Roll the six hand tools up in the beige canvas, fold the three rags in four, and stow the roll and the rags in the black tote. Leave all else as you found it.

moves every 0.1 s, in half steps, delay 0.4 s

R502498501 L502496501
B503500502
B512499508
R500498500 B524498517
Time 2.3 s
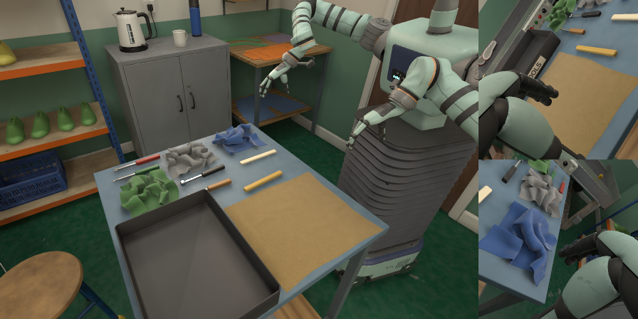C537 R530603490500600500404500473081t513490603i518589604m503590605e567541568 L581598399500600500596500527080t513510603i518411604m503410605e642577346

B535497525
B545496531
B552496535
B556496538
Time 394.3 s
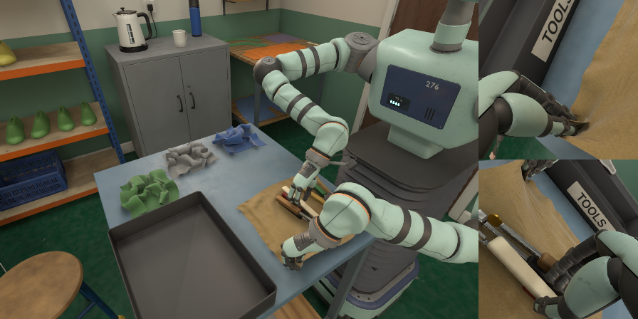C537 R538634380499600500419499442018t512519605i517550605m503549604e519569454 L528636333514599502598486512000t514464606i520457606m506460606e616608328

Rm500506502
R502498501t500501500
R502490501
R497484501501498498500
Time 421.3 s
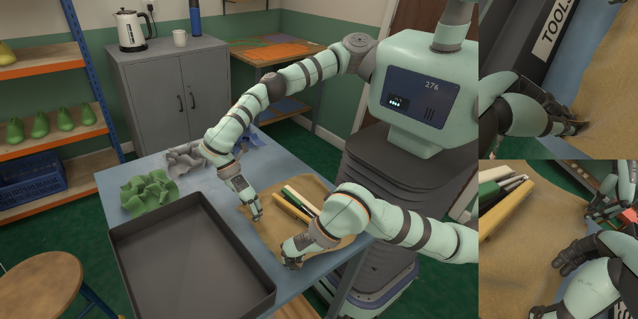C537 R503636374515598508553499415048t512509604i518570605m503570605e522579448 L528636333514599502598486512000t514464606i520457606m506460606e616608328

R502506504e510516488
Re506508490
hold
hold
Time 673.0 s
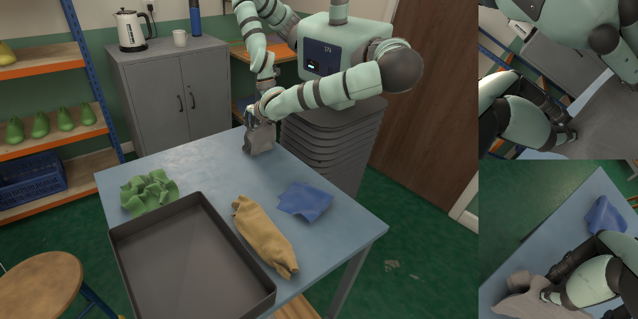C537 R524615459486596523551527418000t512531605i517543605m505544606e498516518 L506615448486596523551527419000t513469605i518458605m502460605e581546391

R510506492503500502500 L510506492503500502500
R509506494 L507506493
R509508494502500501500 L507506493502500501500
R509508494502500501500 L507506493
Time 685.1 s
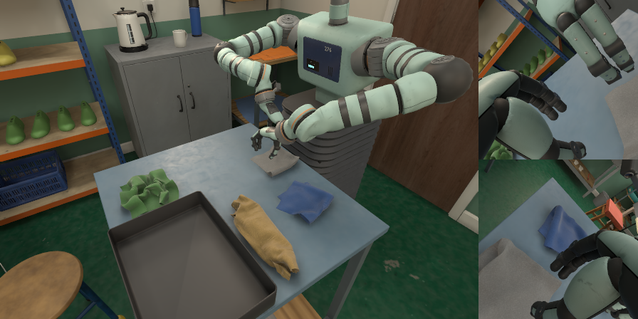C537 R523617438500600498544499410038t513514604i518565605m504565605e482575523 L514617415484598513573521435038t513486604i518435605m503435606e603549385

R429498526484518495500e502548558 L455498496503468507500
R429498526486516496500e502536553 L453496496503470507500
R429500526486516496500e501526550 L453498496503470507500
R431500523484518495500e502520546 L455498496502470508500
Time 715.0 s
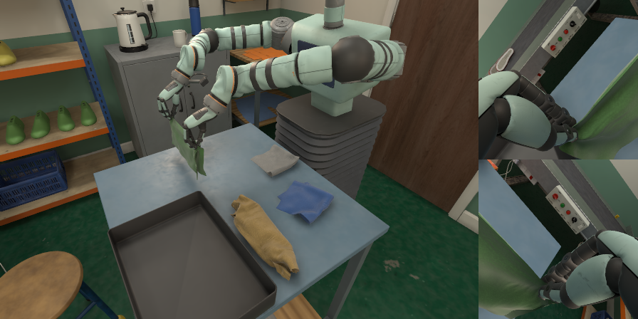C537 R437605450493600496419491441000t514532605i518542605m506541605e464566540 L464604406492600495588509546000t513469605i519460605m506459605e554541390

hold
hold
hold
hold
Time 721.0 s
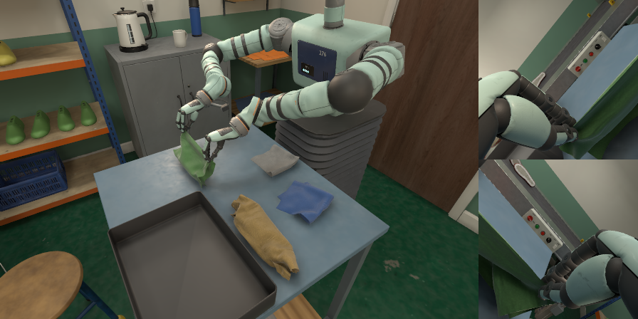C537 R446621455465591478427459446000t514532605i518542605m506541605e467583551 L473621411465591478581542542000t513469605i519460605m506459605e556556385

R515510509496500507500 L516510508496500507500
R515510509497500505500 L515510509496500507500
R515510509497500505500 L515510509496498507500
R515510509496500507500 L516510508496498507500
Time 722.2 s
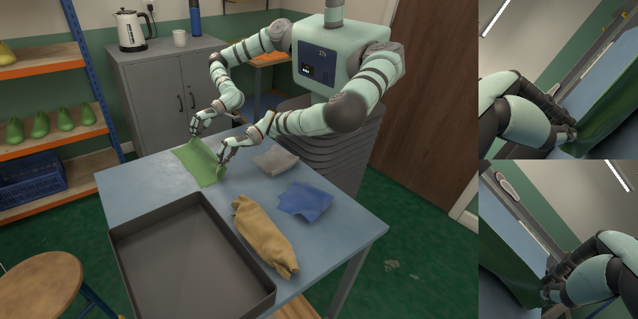C537 R455629460452582470434444451000t514532605i518542605m506540605e472594557 L482629417453583470574556538000t513470605i519460605m506459605e557569385

R514506508498500503500 L515508509497500505500
R515508509498500503500 L515508509497500505500e506528501
R514508508497500505500 L515506507498500503500e513530498
R514508508 L515506507498500503500e513530498
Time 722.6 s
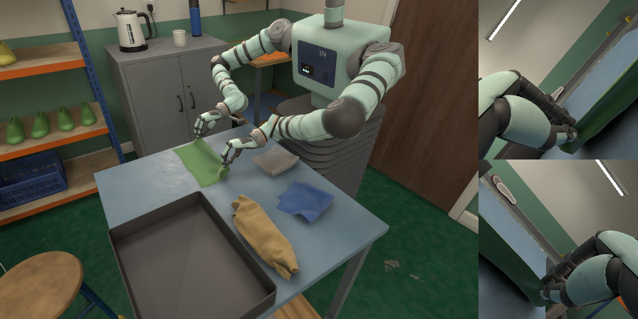C537 R457632462449580468436440452000t514532605i518542605m506540605e474597558 L485631419449580468571560537000t513470605i519460605m506459605e557573386

R514506508498500503500e504506500 L515508507498500503500
R514506508497500505500e504506500 L514508508497500505500
R515508509 L514506508
R515508509498500503500 L515508509498500503500e512528503
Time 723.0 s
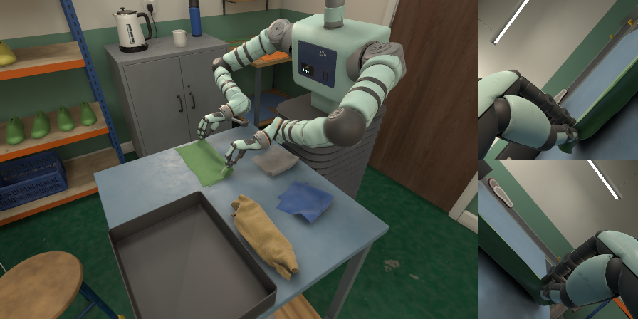C537 R460634464447578467438437453000t514532605i518542605m506540605e475600560 L487634420447578467570562535000t513470605i519460605m506459605e559578386

R514506508498500503500 L514506508498500503500e516532501
R513506506498500503500 L513506506498500503500e513526501
hold
L503500502
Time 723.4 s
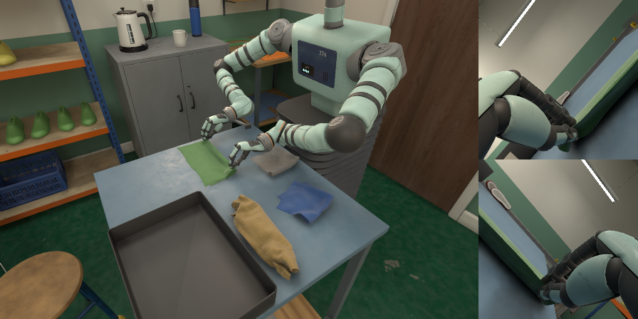C537 R463636466445576465439435454000t514532605i518541605m506540605e477602561 L490636422445576465568565534000t513470605i519460605m506459605e561583386

hold
hold
hold
hold
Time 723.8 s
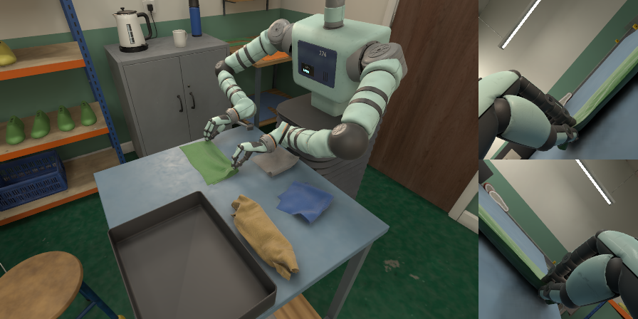C537 R465637466443574464441433455000t514532605i518541605m506540605e478604561 L492637423444575465567566534000t513470605i519460605m506459605e563589386

hold
L501498498
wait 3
R502494501t502527488i498485493m498493496 L503494499t503473488i497516492m498508496
R502492501t500511495i499498498m498503499 L503490499t501488495i499501499m498498499
R502490501t499493498i500515501m498516500 L502490501t500506499i500485501m499487500
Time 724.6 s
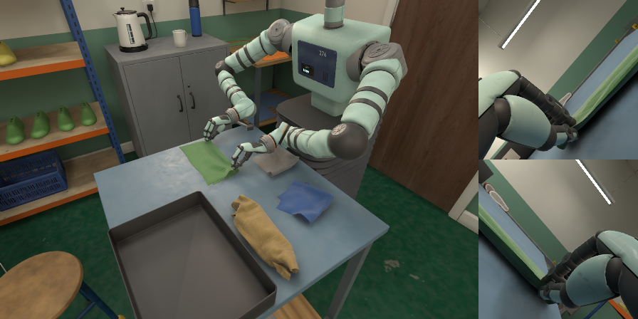C537 R465638466443574464441433455000t514532605i518541605m506540605e478604561 L492638423444575465567566534000t513470605i519460605m506459605e563589386

R501490503t499486499i500518501m498519501 L502492501t500513499i500480500m500483500
R502490501t499483500i500518499m498517501 L502490501t500517500i499480499m500484500
R502490501t500490500i500509499m499509500 L502490501t500510500i499490499
Ri500503499m500503500 Li500497500
L503496499
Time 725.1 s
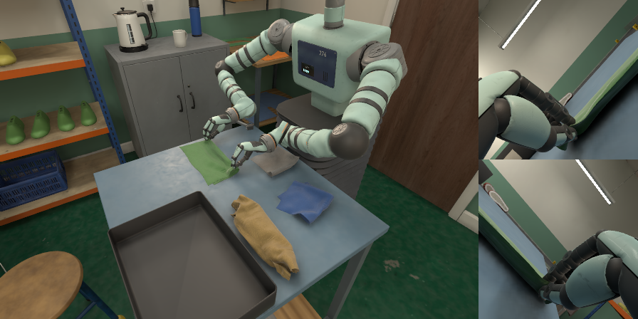C537 R465637466443574464441433455001t513532604i518546606m505545604e478603561 L492636423444575465567566534000t512468604i518456605m503455605e564588386

R499498509 L509496494
R497496517t500500501 L514496490t500499500
R497496520 L516498489
R497496520 L516498489
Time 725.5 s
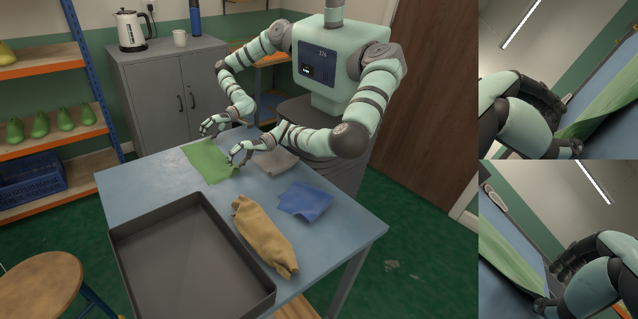C537 R465635467443574464441433455032t513518604i518562605m503561605e478603562 L492635423444575465567566534031t512483604i517438605m503439605e564588386

R497498520 L517496487
R496498518e496486514 L517496487e508488491
R495498520e494484513 L517498487
R497496520 L515498488
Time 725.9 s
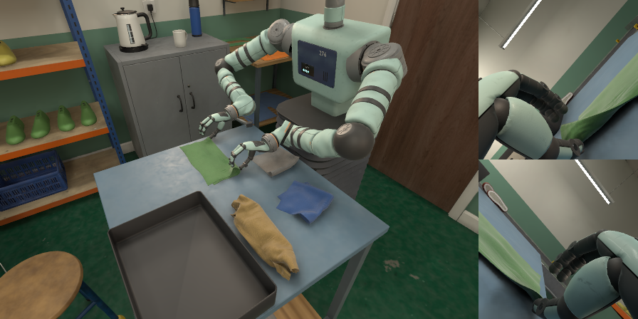C537 R464635470443574465441433455032t513517605i518561605m504561605e478602565 L494635421444575465567566534031t513483604i518439605m503439605e566587384

R500496512 L509498494
hold
hold
R499494502503496499500t500497500i500502501m500503500 L501494498500504500500t500504500i500497500m500497500
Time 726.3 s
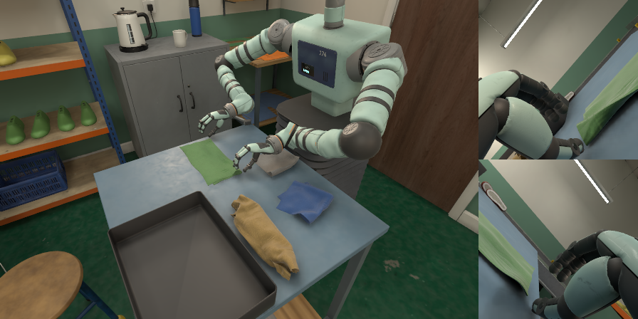C537 R463635474443574464441433455032t513517605i518561605m504561605e477599568 L497635418443575465567567534031t513482604i518439605m503439605e569585382

R499490502502492497500i500503501 L500490496502508497500
R499486502503488495500i500503500m500503500 L499486494503510495500
R498482503504484493500 L498482492504514493500
R495478504506480490500 L495478490508520491500
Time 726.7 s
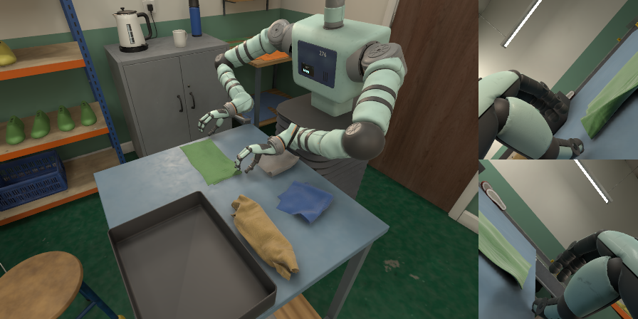C537 R462635475443574464441433455032t513517605i518561605m504561605e477598570 L498635417444575465567566534031t513482604i518439605m503439605e570585381

R495474504507476488500 L494474487509522489500
R496474502507472488500 L492472486507524488500e510418487
R497474501507470488500 L490474489507526485500
R499478497509472489500 L484478495505528484500
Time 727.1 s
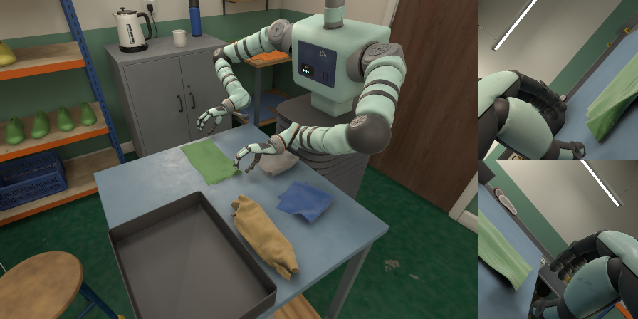C537 R462633476451578461443438446038t513515605i518565605m504565605e474588574 L497633415444578473573562528037t512486604i518436605m503436605e571573377

R504484490512472491500e490444496 L478482501503528488500
R507488485513472494500e489452488 L476486504501528487500
R509490482512472496500e489460484 L474488508500530486500
R509490482512472496500 L470490510497530486500
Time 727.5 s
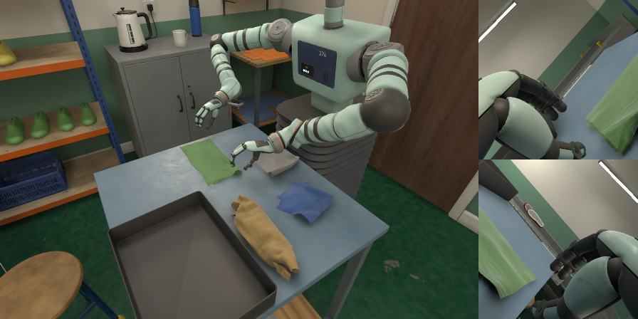C537 R461628476465584458449445433038t513515605i518565605m504565605e473577577 L496628413447584486582555519037t512486604i518436605m503436605e573560375

R507490481514472497500 L470490510497530486500
R510492480514470497500 L472490511498530487500
R512490481514470497500 L470488510498530487500
R510490480515472495500 L470488510497530486500
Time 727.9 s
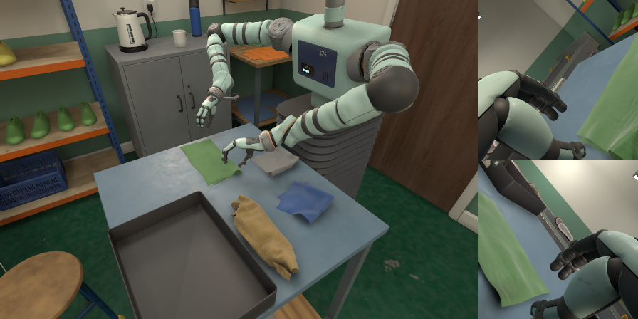C537 R463626472479589460465455418038t513515605i518565605m504565605e470564575 L489625414455589498589545497037t512486604i518436605m503436605e572548377

R510490480513472494500 L473490509498530485500
R510490480512472496500 L473490509500530486500
R510492480514472497500 L472490511498528487500
R512494477515472498500 L471492513496528488500
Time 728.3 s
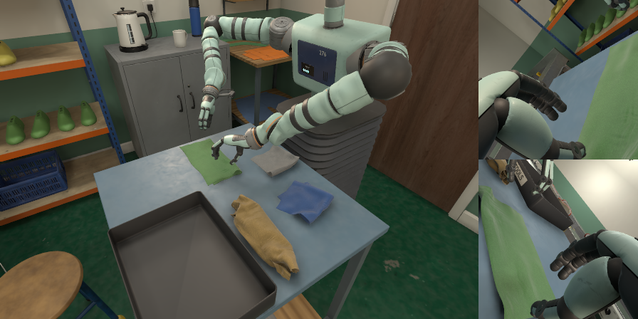C537 R464625469489593465481464409038t513515605i518565605m504565605e468557570 L483624416464593504591536478037t512486604i518436605m503436605e568545380

R516498474514472500500 L471496517496530488500
R519504469513472501500 L473506525496530488500
R524512465514472504500 L473514533493528489500
R526516462514470504500 L472520534489528491500e449534537
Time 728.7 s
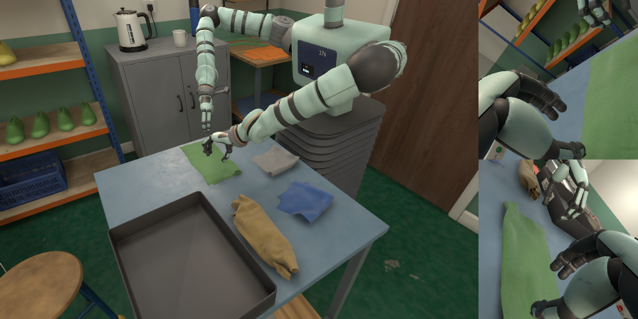C537 R467624464499596474501474404038t513515605i518565605m504565605e467545558 L477623418476597510587526457037t512486604i518436605m503436605e562543383

R529518461514470504500 L471520536489530491500e448538543
R529518461513472506500 L473520535491528492500
R528516463511474505500 L475520536491526492500
R523514470510478504500 L480516532493522493500
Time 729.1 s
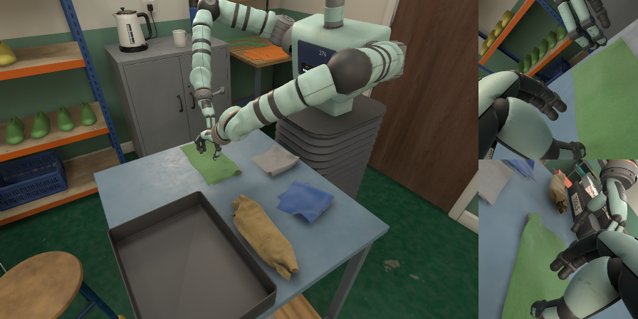C537 R471626457503599486525485404038t513515605i518565605m504565605e469536535 L469625424489599509575514435037t512486604i518436605m503436605e550548391

R517512476507482504500 L484512526493518496500
R513506482505488503500 L491508518495512497500
R511502490503492502500 L495504511497508498500
R508500495502496501500 L499500506498504499500
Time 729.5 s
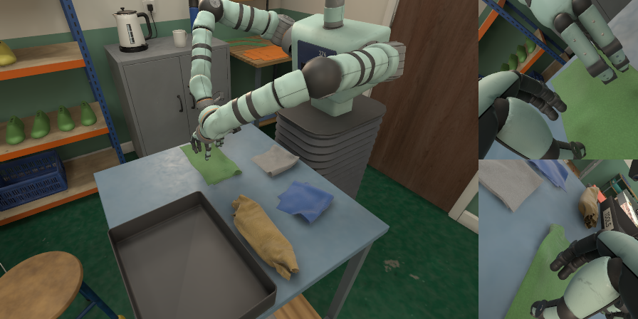C537 R476631449502600495543494410038t513515605i518565605m504565605e472535521 L464630431496600504562505422037t512486604i518436605m503436605e542554399

hold
hold
hold
R502502501 L503502502
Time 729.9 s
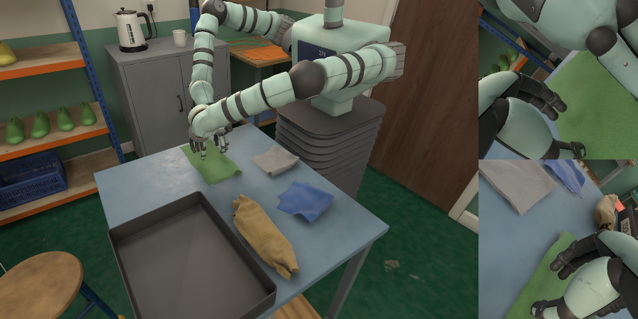C537 R479633445500600499553500415038t513515605i518565605m504565605e475536513 L461633435500600500553500415037t512486604i518436605m503436605e537558407

R502508501 L503508502
R502510501 L502508501
R502508501 L503508499
R502508501 L504508500
R502510501 L503510502
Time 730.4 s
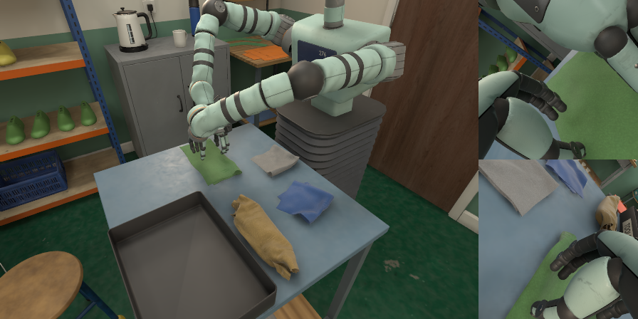C537 R479634445500600500553500415038t513515605i518565605m504565605e475537513 L461633435500600500553500415037t512486604i518436605m503436605e537558407

R502510501 L503510502
R500510500 L503508502
R500508500 L503508502
R502508501 L504508500
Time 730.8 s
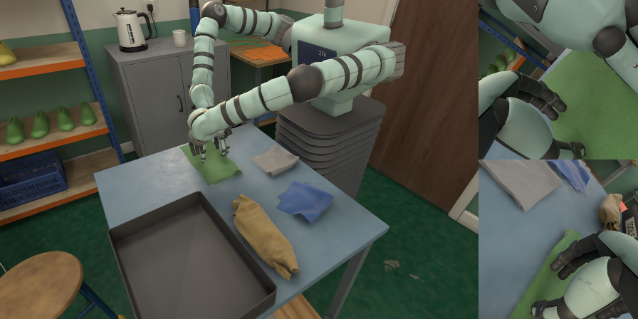C537 R479636445500600500553500415038t513515605i518565605m504565605e475539512 L461636435500600500553500415037t512486604i518436605m503436605e536560407

hold
hold
Rt500499500
Lm500499501
